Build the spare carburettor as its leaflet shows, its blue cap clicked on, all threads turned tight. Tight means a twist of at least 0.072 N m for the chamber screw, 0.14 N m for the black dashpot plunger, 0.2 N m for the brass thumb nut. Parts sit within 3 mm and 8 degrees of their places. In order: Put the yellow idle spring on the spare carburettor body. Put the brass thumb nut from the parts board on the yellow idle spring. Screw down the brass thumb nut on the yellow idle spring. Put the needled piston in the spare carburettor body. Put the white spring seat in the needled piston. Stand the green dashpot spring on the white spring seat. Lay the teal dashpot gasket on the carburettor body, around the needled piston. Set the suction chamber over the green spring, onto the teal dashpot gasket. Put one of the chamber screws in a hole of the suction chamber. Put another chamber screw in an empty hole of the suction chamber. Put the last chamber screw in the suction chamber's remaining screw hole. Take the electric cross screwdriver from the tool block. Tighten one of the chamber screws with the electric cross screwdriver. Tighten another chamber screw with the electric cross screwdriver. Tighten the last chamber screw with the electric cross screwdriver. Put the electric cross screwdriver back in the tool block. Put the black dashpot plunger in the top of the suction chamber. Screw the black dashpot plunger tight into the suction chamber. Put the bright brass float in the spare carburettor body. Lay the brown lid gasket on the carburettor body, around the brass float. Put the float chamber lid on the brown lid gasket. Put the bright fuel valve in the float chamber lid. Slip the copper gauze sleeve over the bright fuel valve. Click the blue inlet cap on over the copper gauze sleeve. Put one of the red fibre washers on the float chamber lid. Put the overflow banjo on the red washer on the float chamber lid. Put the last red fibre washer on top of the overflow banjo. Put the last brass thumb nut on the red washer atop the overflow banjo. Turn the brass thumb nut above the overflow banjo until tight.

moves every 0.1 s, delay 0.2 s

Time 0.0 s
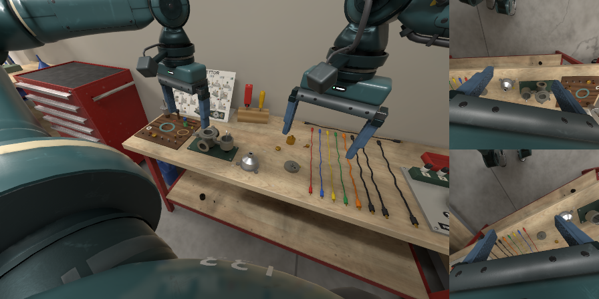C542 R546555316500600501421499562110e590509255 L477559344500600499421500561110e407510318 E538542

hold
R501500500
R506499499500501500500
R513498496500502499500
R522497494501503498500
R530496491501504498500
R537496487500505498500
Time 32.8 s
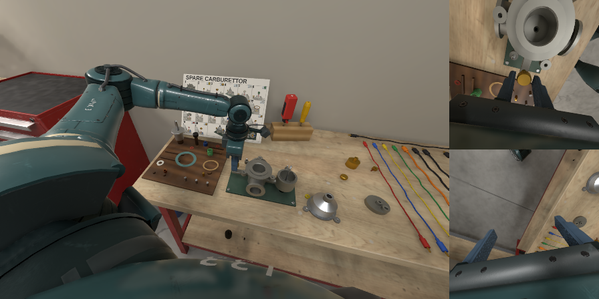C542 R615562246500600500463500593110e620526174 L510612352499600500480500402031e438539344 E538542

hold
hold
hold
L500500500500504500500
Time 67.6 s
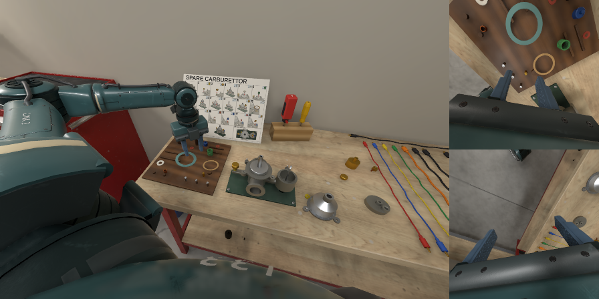C542 R615563246500600500463500593110e620526174 L470608365500600500590501544045e406541326 E538542

L452519514500511501500
L452519514500511500500
L454519513501511500500
L458518512501511500500
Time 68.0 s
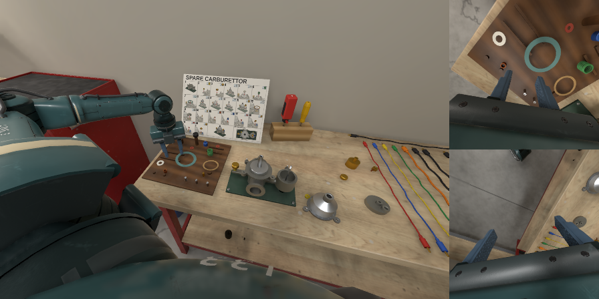C542 R615563246500600500463500593110e620526174 L449616371499600500596501528045e398544318 E538542

L472519508500507500500
L487520504
L496513502
hold
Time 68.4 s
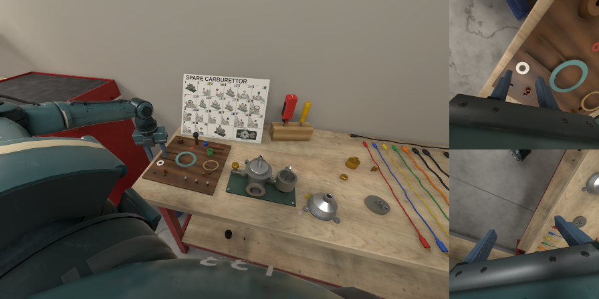C542 R615563246500600500463500593110e621526174 L432625376500600500599500515045e396544315 E538542

hold
hold
hold
L501506500
L502512500
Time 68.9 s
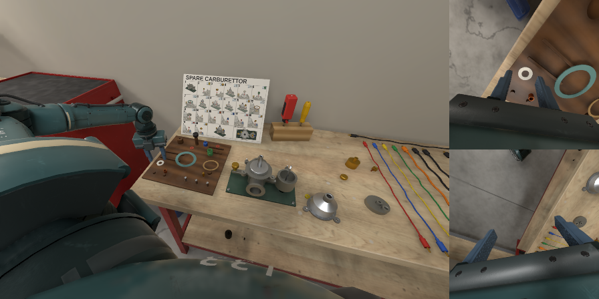C542 R615563246500600500463500593110e620526174 L431628376500600500599500514045e396544316 E538542

L502515500
L502514500
L501508499
L500502500
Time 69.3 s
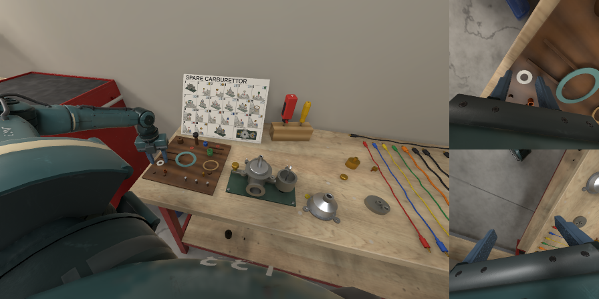C542 R615563246500600500463500593110e620526174 L432633376500600500599500514045e398544317 E538542

L500502500500500500481
hold
L502502500
hold
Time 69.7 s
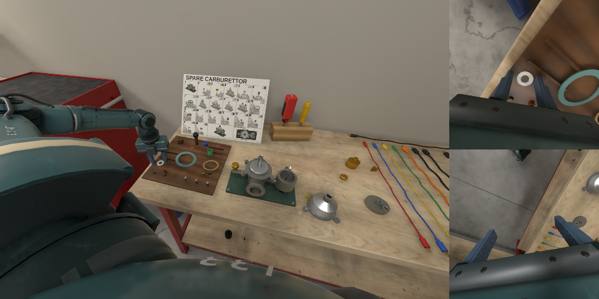C542 R615563246500600500463500593110e620526174 L431634376499600500599501514036e398544318 E538542

hold
hold
L501502500501500500497
hold
L501502500500500499500
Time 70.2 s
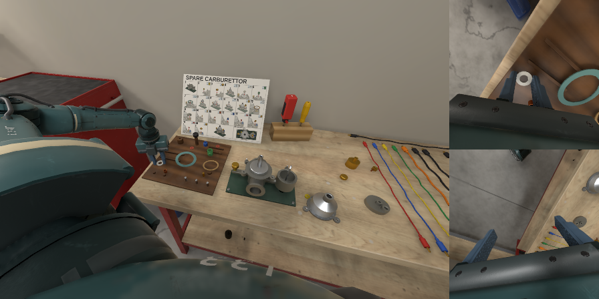C542 R615563246500600500463500593110e620526174 L431634376499600500599501514028e398544318 E538542

hold
hold
hold
hold
L502493500
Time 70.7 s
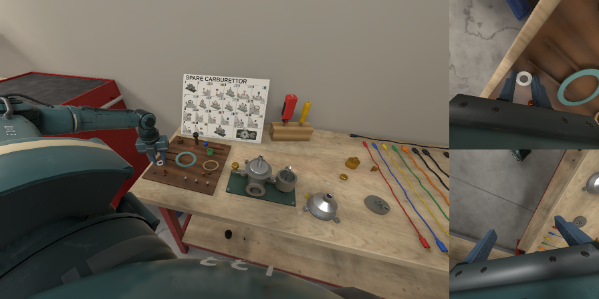C542 R615563246500600500463500593110e620526174 L431634376499600500599501514028e398544318 E538542

L505483499
L515476496500497500500
L527474492500493500500
L537476489500491500500
L543479488500490500500
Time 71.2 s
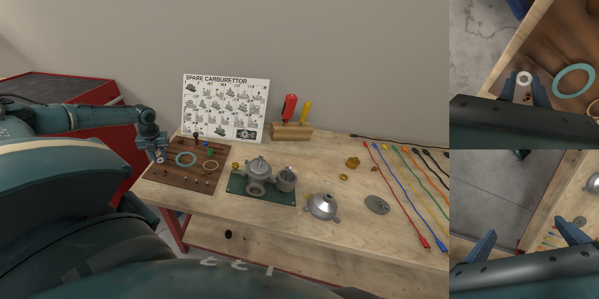C542 R615562246500600500463500593110e621526174 L435628375500600500599500516028e397544316 E538542

L545480488500490500500
L545480487499490499500
L545480487499490499500
Re500501500 L545480487500489500500e519492519
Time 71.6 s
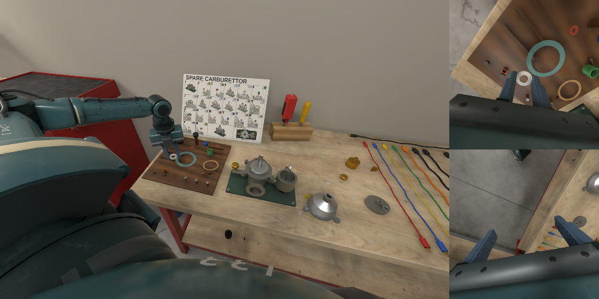C542 R615563246500600500463500593110e620526174 L452618370499600501595501530028e400544320 E538542

L545481487500489500500
L545480487500490500500
L544481486499490500500
L545480487499489499500
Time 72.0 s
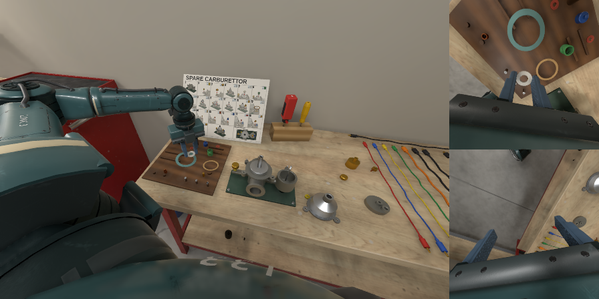C542 R615563246500600500463500593110e621527174 L472609364499600501589500545028e407541327 E538542

L545480487499489499500e531488519
L545480487500490500500e534484518
L544480487500490500500
L545480487499489500500
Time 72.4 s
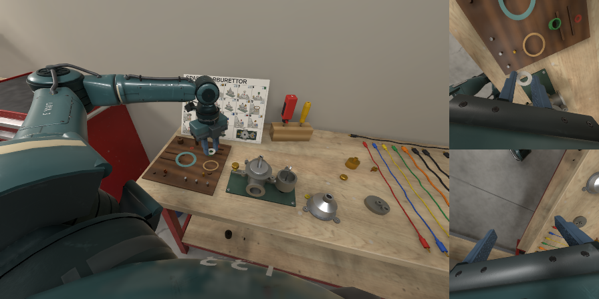C542 R615563246500600500463500593110e621527174 L492601358500600500581500558028e420537336 E538542

L546483487499489500500
L546486487500488499500
L546492486500489499500e542488507
L544498487500490500500e541491505
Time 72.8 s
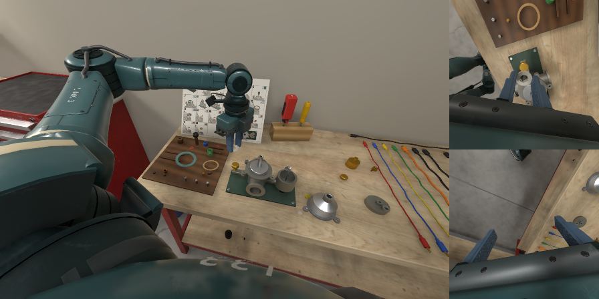C542 R615563246500600500463500593110e621527174 L511592353499600500571501571028e437531343 E538542

L531506492500494500500
L515513496
L504510499
L501504500
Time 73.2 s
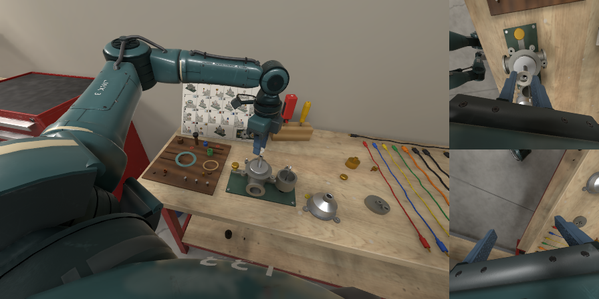C542 R615563246500600500463500593110e620527174 L529591348499600500560501580028e454527345 E538542

hold
hold
L500503500
L500506500
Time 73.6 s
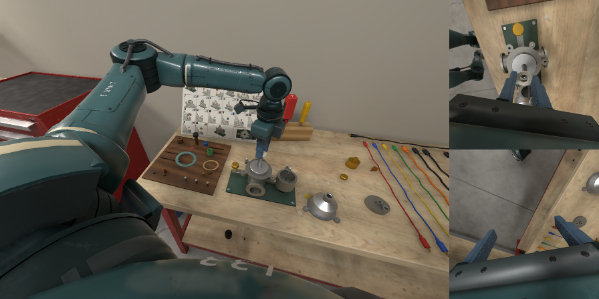C542 R615562246500600500463500593110e621527174 L530593347499600500560500580028e455529346 E538542

L500508500
L500509500
L499513500
L499518500
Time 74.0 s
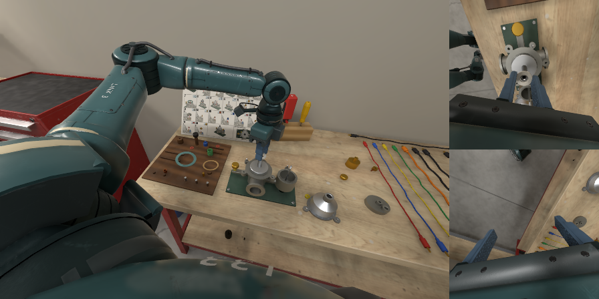C542 R615562246500600500463500593110e621527174 L530596347499600500560500580028e456530346 E538542

L500521500
L500522500
L500517501
L500511501
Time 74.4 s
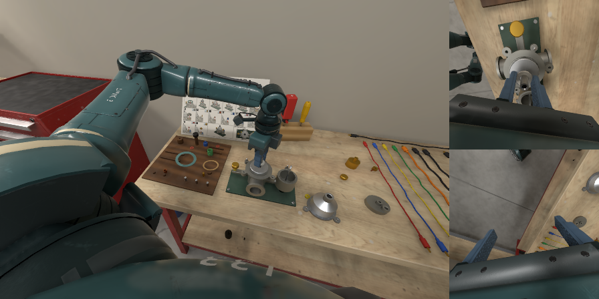C542 R615562246500600500463500593110e621527174 L530604347499600500560500580028e456533346 E538542

L500505500
hold
hold
L500502500500500501509
hold
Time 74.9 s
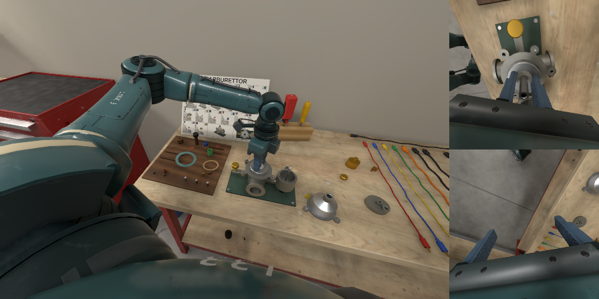C542 R615562246500600500463500593110e621527174 L530608347499600500560500580027e457535347 E538542

hold
hold
hold
hold
hold
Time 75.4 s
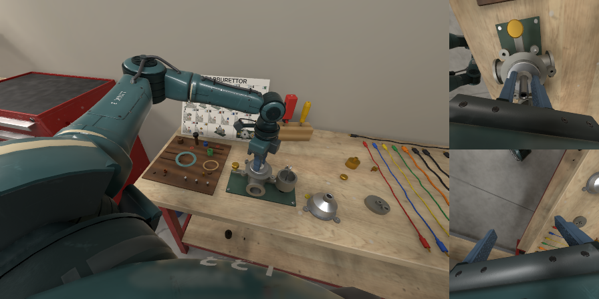C542 R615562246500600500463500593110e621527174 L530608347499600501560500580027e457535347 E538542

hold
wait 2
L499491500e499492499
L499479500
L500466500
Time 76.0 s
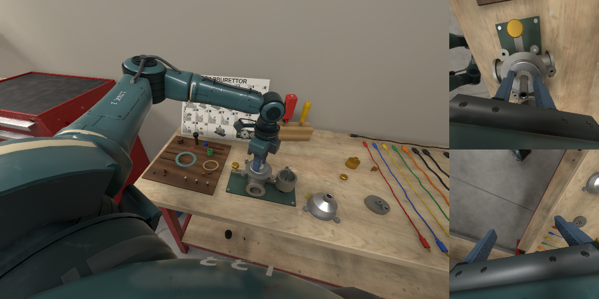C542 R615562246500600500463500593110e621527174 L530608347499600501560500580036e457535347 E538542

L498461502
L486469513
L473483525500500500503
L466500531e470502497
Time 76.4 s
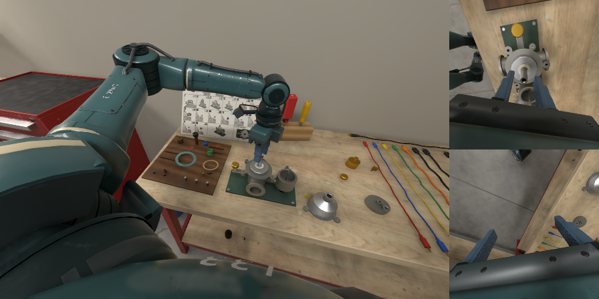C542 R615562246500600500463500593110e621526174 L529595348499600501560500580036e455529346 E538542

L465514532500500499500e470505496
L465523532
L465526532
L466527531
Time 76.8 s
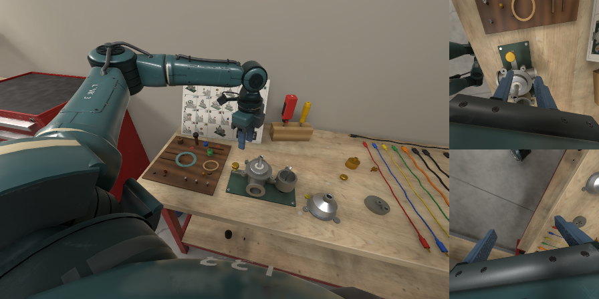C542 R615563246500600500463500593110e621527174 L516594360499600500560500580039e443530344 E538542

L466526531
L466526531
L466526531
L467526530e492507497
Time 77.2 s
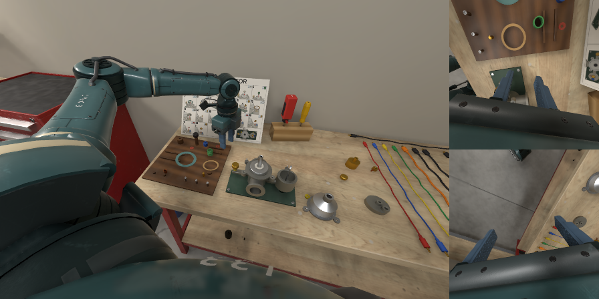C542 R615563246500600500463500593110e621527174 L501605374499600500560501580039e434536343 E538542

L469526528
L479525519
L490522509
L498512503
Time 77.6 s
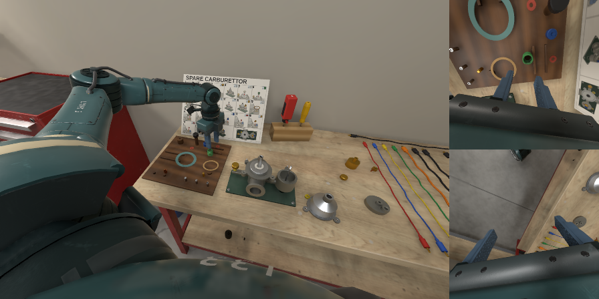C542 R615563246500600500463500593110e621527174 L487617387499600500560501580039e431541342 E538542

hold
hold
hold
hold
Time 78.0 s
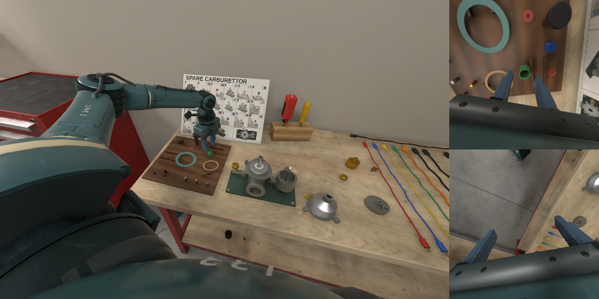C542 R615563246500600500463500593110e621527174 L484623389499600500561500580039e431543342 E538542

L501506500
L501511500
L501514501
L501515500
L501513500500500499500
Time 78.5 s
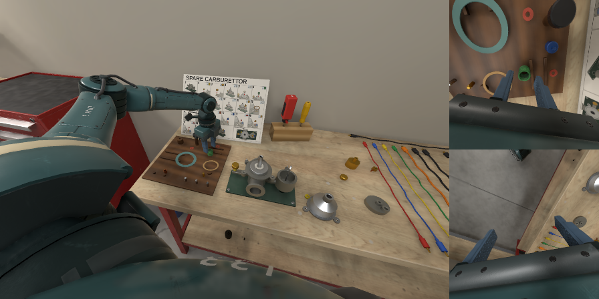C542 R615563246500600500463500593110e621527174 L485626389499600500560500580039e432544342 E538542

L500511500
L500506500
L500502500
hold
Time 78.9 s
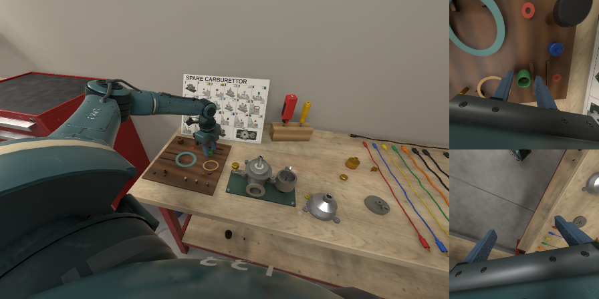C542 R615563246500600500463500593110e621527174 L485631389500600500560500580039e433546342 E538542

L500500500500500500481
hold
hold
hold
hold
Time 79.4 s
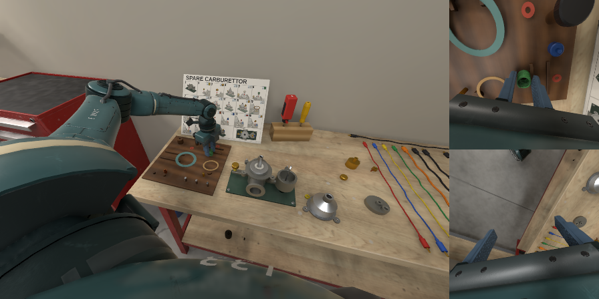C542 R615563246500600500463500593110e621527174 L485631389500600500560500580025e434547342 E538542

L500500500500500500496
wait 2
L500491499
L502481498
L509472492e496487500
L517467484e498484499
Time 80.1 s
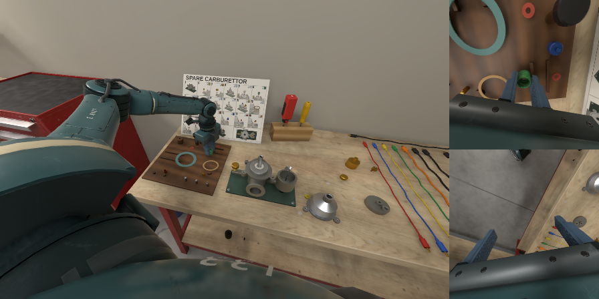C542 R615563246500600500463500593110e621527174 L485629389500600500560500580024e433546342 E538542

L524466478
L527468475
L528469474
L529469474
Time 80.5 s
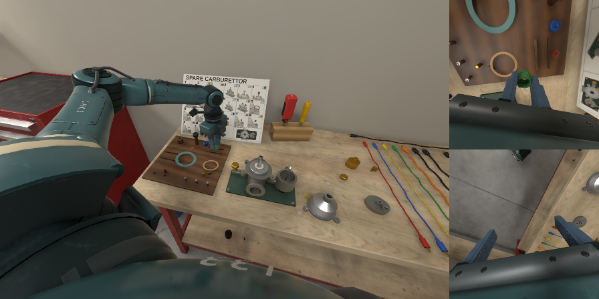C542 R615563246500600500463500593110e621527174 L493615382500600500560499580024e431540342 E538542

L529469473
L528470474e514485503
L528470474
L529470473
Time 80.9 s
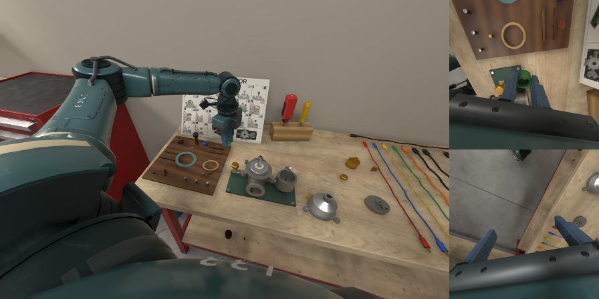C542 R615563246500600500463500593110e621527174 L505601370500600501560499580024e435536343 E538542

L530473472
L531478471
L533487470e529489503
L533497471e529490502
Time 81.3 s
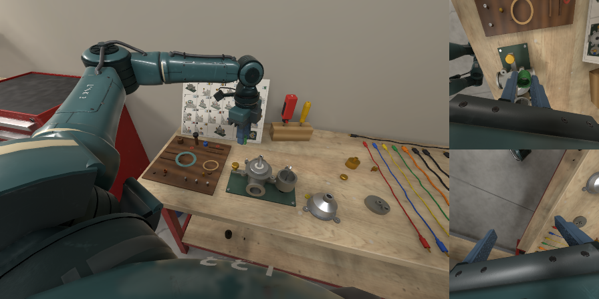C542 R615563246500600500463500593110e621527174 L518589358500600501560499580024e443529344 E538542

L523507479e522498502
L511513489
L503510496
hold
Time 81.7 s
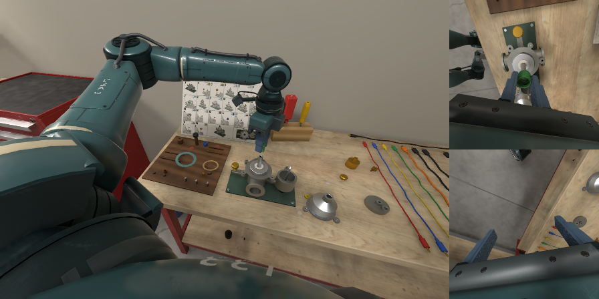C542 R615563246500600500463500593110e620527174 L529589348500600501560499580024e454526345 E538542

L501500501500500500500
hold
L500500500
L500501500
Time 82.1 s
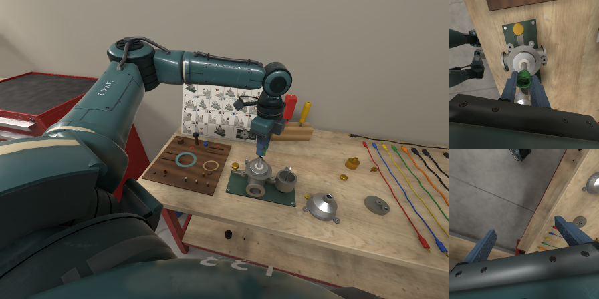C542 R615563246500600500463500593110e621527174 L530591347500600500560500580024e455528345 E538542

L499508500500500501500
L499517500
L500525501500500501500
L500528500
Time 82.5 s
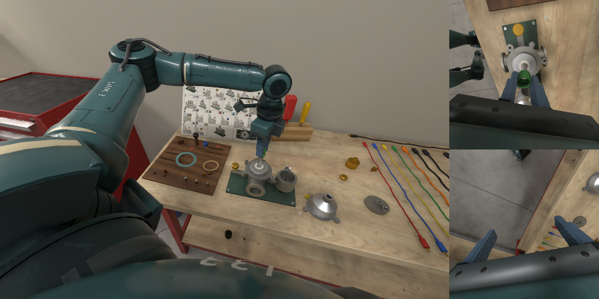C542 R615563246500600500463500593110e621527174 L530593347499600500560500580024e455528345 E538542

L500524500
L499517500
L500508500
hold
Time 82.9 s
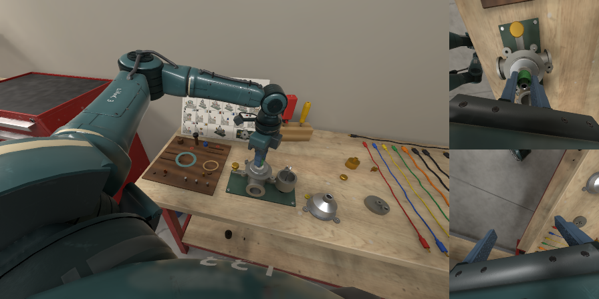C542 R615563246500600500463500593110e621527174 L530604347498600500560501580024e457533346 E538542

hold
L500501500500500500510
L500501500500500500508
hold
hold
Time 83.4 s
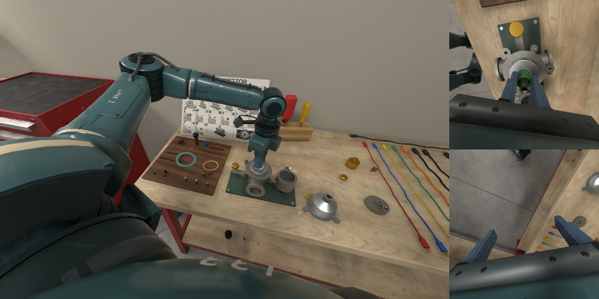C542 R615563246500600500463500593110e621527174 L530605347499600500560500580024e457534346 E538542

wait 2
L500489500
L499477500e497487498
L495467502
L488464506500500500540
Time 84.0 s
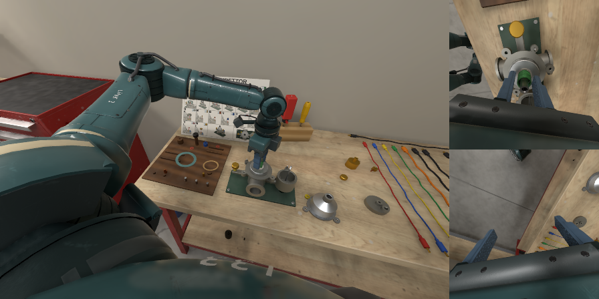C542 R615563246500600500463500593110e621527174 L530604347499600500560500580032e456534346 E538542

L472476513501500501540
L458492519501500502540
L452504522500500501540e460505493
L452511523500500501540e460507491
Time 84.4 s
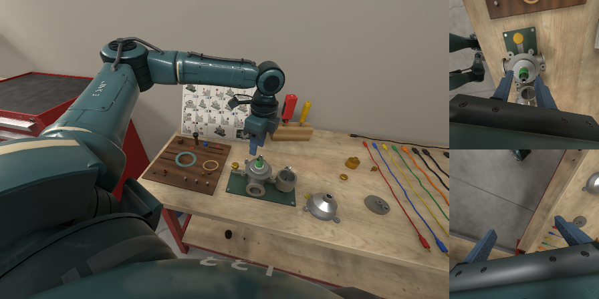C542 R615563246500600500463500593110e620527174 L523590350498600501560500580044e449528345 E538542

L454518522501500502540e466511491
L456524520501500503534e469511490
L457527520501500503500
L458527520
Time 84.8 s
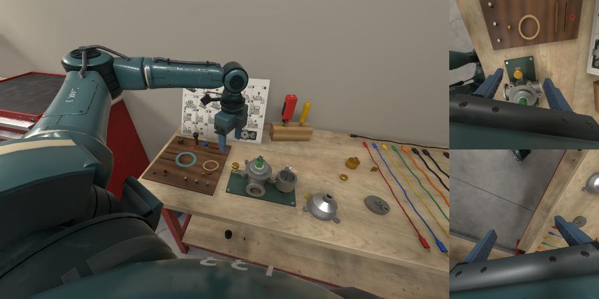C542 R615563246500600500463500593110e621527174 L503594360496600502560501580080e432532341 E538542

L458528519501500502500
L458528520502500502500
L458527520
L458527519501500502500
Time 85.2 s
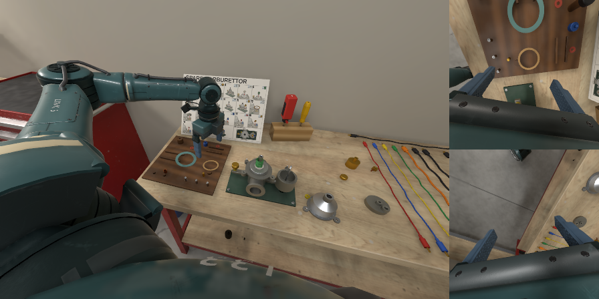C542 R615563246500600500463500593110e621527174 L485606368493600503560502580105e421537337 E538542

L459528519501500502500
L462527518501500502500
L474525513
L487521506
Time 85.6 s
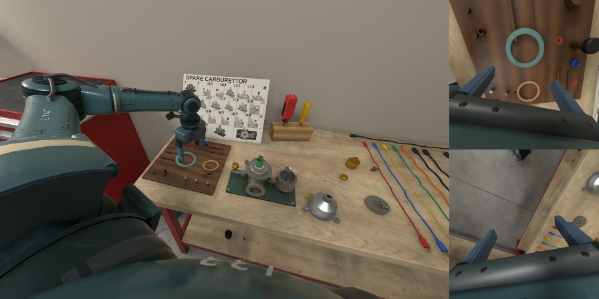C542 R615563246500600500463500593110e621527174 L466618377491600504561502580105e413541332 E538542

L496512502
L499504500
hold
hold
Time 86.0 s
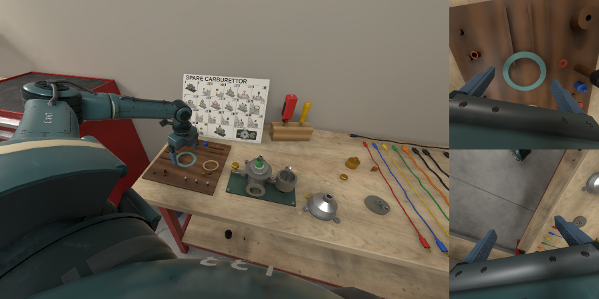C542 R615563246500600500463500593110e621527174 L459627380490599504560503580105e412543332 E538542

L500505501
L500511501e505498505
L500513500500500501500
L500511501
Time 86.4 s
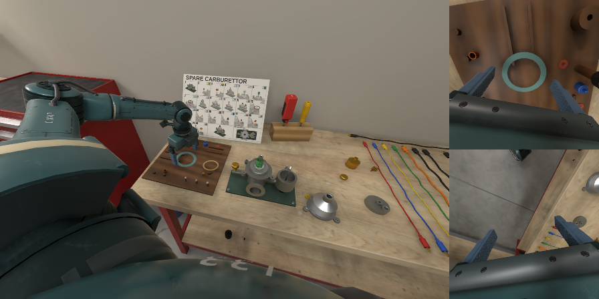C542 R615563246500600500463500593110e621527174 L459629381490599504560503580105e413544332 E538542

L499508500
hold
hold
L500500500499500500497
